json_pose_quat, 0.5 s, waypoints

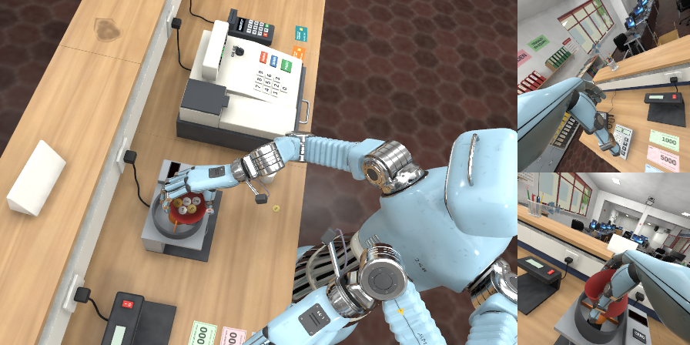R 463 -407 273, 29 21 -93, 81 -57 13, 94, tips 16 32 128, 25 142 127, 6 142 127, -12 142 123, -27 136 106. L 522 -54 508, 0 0 -100, -100 0 0, 108, tips 16 -23 126, 25 -155 127, 7 -155 127, -11 -156 122, -28 -156 103. Camera 665 -100 1256, -38 -26 -89, -80 58 16
{"right": {"position": [0.463, -0.407, 0.273], "rotation": [0.025, -0.867, -0.462, -0.182], "gripper": 0.094, "thumb": [0.016, 0.032, 0.128], "index": [0.025, 0.142, 0.127], "middle": [0.006, 0.142, 0.127], "ring": [-0.012, 0.142, 0.123], "little": [-0.027, 0.136, 0.106]}, "left": {"position": [0.522, -0.054, 0.508], "rotation": [0.000, 0.707, -0.707, 0.000], "gripper": 0.108, "thumb": [0.016, -0.023, 0.126], "index": [0.025, -0.155, 0.127], "middle": [0.007, -0.155, 0.127], "ring": [-0.011, -0.156, 0.122], "little": [-0.028, -0.156, 0.103]}}

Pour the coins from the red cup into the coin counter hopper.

{"right": {"position": [0.468, -0.495, 0.265], "rotation": [-0.085, -0.907, -0.395, -0.116], "gripper": 0.079, "thumb": [0.016, 0.042, 0.130], "index": [0.024, 0.132, 0.128], "middle": [0.006, 0.135, 0.128], "ring": [-0.012, 0.140, 0.123], "little": [-0.027, 0.137, 0.106]}, "left": {"position": [0.522, -0.053, 0.508]}}
